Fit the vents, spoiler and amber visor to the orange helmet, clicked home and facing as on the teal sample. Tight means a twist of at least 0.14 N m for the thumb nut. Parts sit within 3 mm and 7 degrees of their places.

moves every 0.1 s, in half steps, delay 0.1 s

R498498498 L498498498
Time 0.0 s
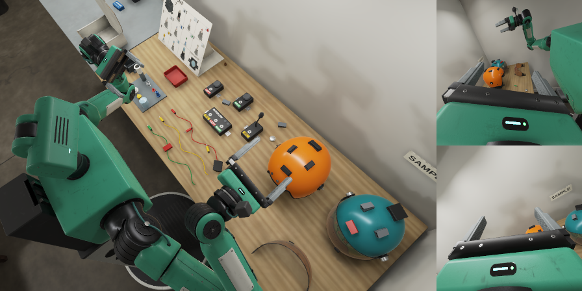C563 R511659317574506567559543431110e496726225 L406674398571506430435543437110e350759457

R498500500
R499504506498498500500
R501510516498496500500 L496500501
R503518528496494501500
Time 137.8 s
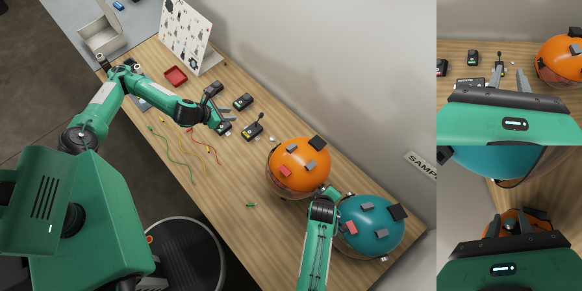C563 R567767328536573558442567453039e515717210 L483732397568565534544500410033e373713435

R497492507547498446500
R497492505545500447500
R498492502545500447500
R500496498541502450483
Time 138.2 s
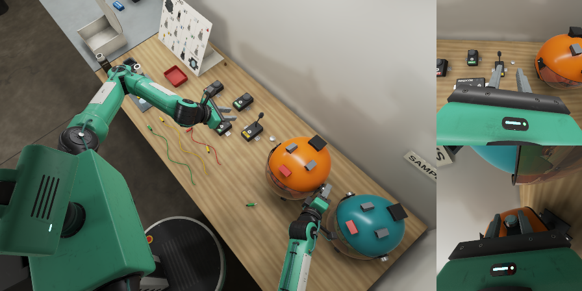C563 R567765330556530577476595480039e499740203 L484732398568565534544500410033e373713435

R500506492526504467500
hold
hold
R501498496497502505500
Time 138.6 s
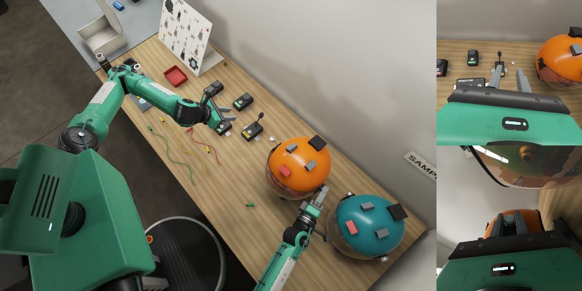C563 R567765330560500580500600499025e477762212 L483732398568565534545500410033e373713435

R502498498482500524496e573438464
R502502498465502543500
R501504496457502553500e636352466
R501506494455502555500e618354498
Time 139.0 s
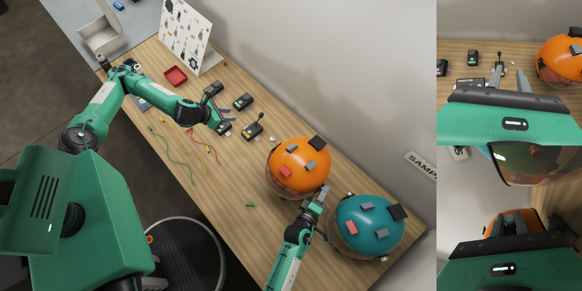C563 R567766330558521578484598486025e491749205 L484732397568565534544500410033e373713435

R501506494454502557500
R500508492450502558500e573390553
R500508492446502561500e553418578
R500508490443502566500
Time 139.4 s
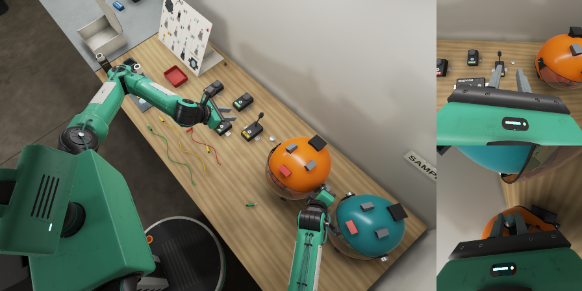C563 R566767330539567563447572456025e512721208 L483732398568565534545500410033e373713435

R498506490441502568500
R498504490445504563500
R498502490455502553500
R499500492473502531500
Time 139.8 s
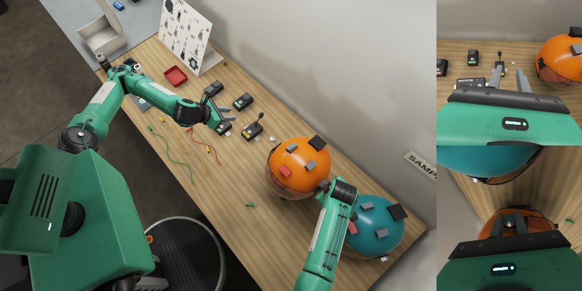C563 R565768329498596529424517438025e519709232 L483732398568565534545500410033e373713435

hold
hold
hold
R503500493498502500514
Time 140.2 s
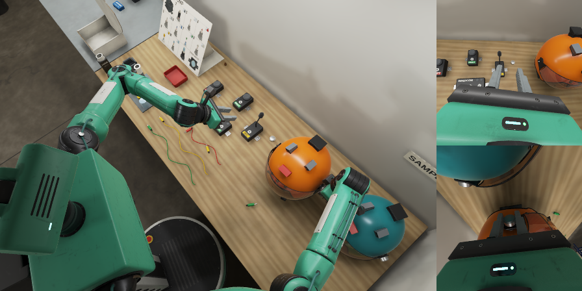C563 R565768328485597519422500437025e519707242 L483732398568565534544500410033e373713435

hold
R501500494500500500500
hold
R497498496505500493500
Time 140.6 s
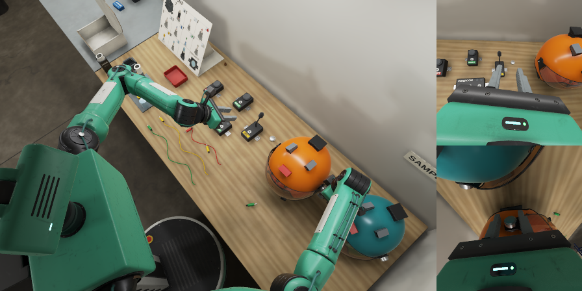C563 R565768328485597518422499437039e519707243 L484732398568565534544500410033e373713435

R502498498520500474500
R507500497538500452500
R507498497551500438500e490534370
R504494499557500432500
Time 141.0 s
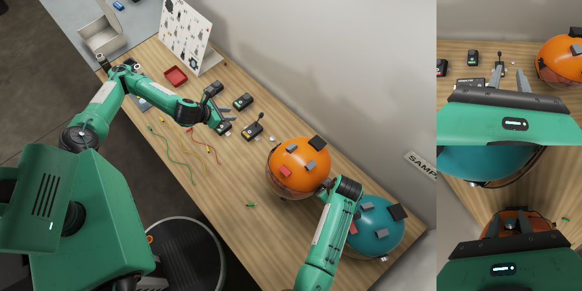C563 R566768328503595531424522439039e519710229 L484732398568565534544500410033e373713435

R503492504555500435500
R501492506553498437500
R499492506550498442500
R497492507549498444500
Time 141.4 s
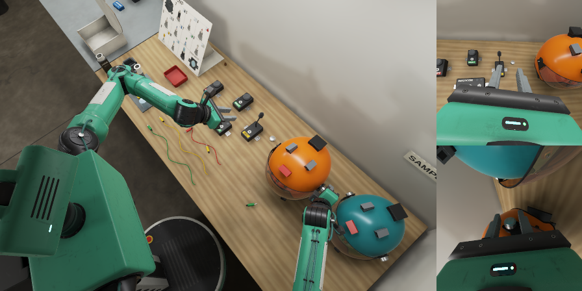C563 R568767328542565563448575458039e512721207 L483732398568565534544500410033e373713435

R497490507547500445500
R497492505545500445500
R500496498543502447483
R500504492528502466500
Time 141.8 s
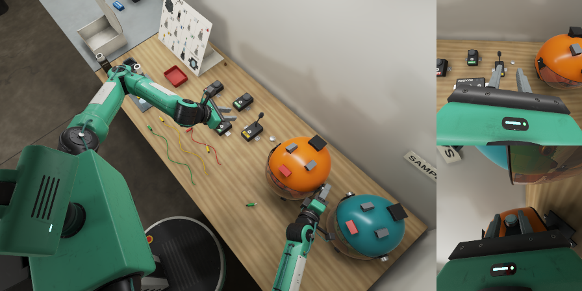C563 R567764330558519579485598487039e492748205 L484732398568565534544500410033e373713435

R500498492512502486500
hold
R501500494498502502500
R501500496484502521495e562446470
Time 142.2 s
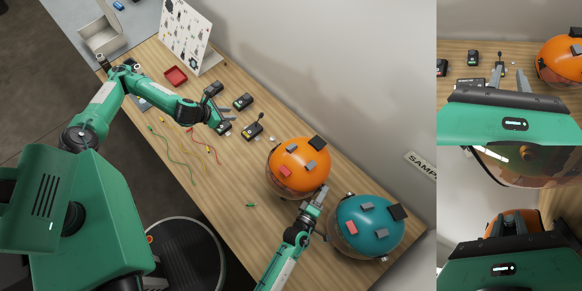C563 R567765330559501580500600499025e478762211 L484732398568565534545500410033e373713435

R503502495467502541500e619388449
R501504494457502553500e634358465
R501506494453502555500
R500508492451502556500e596368525
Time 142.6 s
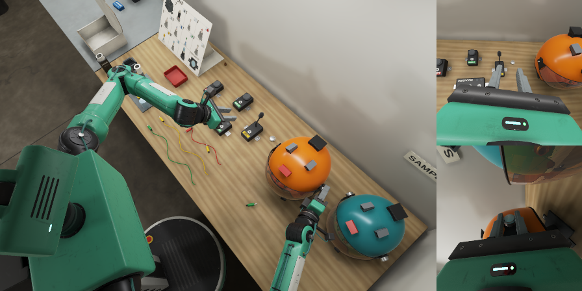C563 R567766330556532577475594479025e497743204 L484732398568565534545500410033e373713435

R500508492450502558500e573392552
R500508490447502563500e557414577
R500508488441504568500
R498506488440504568500
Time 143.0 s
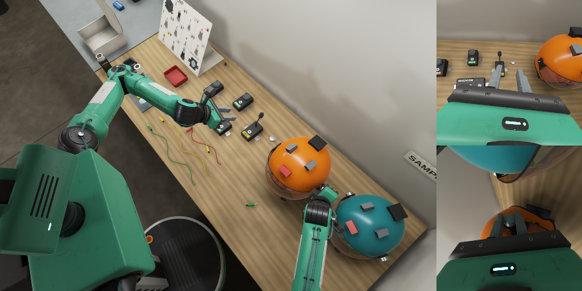C563 R566767330531576557439562450025e514718212 L483732398568565534545500410033e373713435

R498506488445502563500
R498502490455502553500
R498500490473502529500
hold
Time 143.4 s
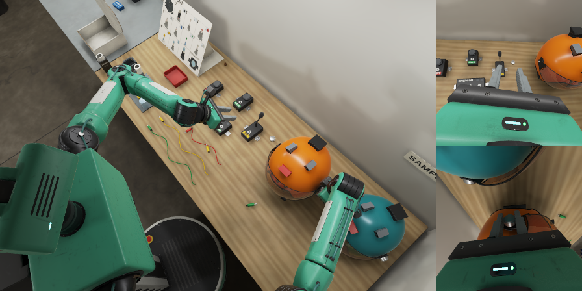C563 R565768329489597522423505437025e519708239 L483732398568565534545500410033e373713435

R502500491498502500500
hold
hold
R502500491498500500514
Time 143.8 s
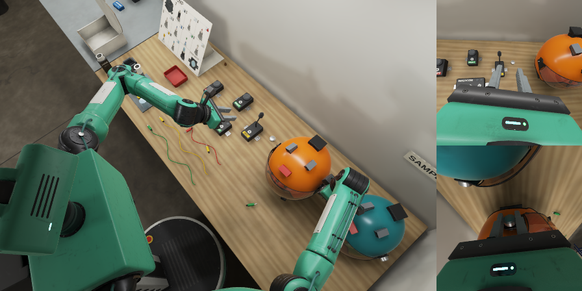C563 R565768329485597519422500437025e519708242 L483732398568565534544500410033e373713435

hold
R501500494
hold
R498498500505500495500
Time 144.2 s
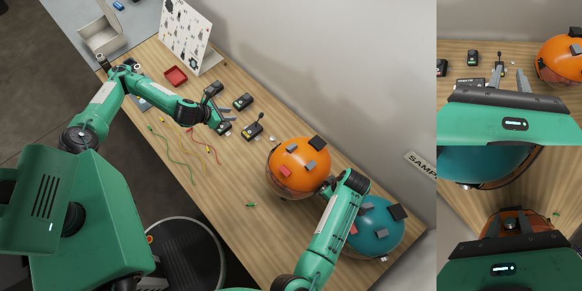C563 R565768327485597518422500437039e519708242 L484732398568565534544500410033e373713435

R502500500522500474500
R507500495538500452500
R507496495551500438500e490536372
R506494499557500432500
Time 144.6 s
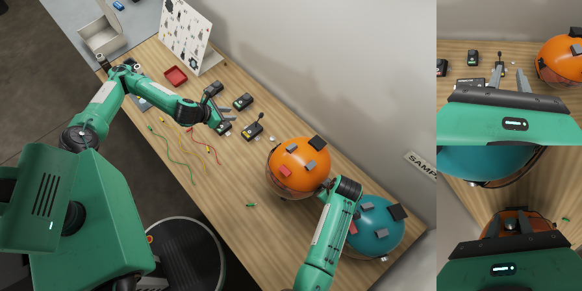C563 R566768328503595531424522439039e518711229 L484732398568565534544500410033e373713435

R503494504557500432500
R501492506555498435500
R499492506552498439500
R497490507549498444500
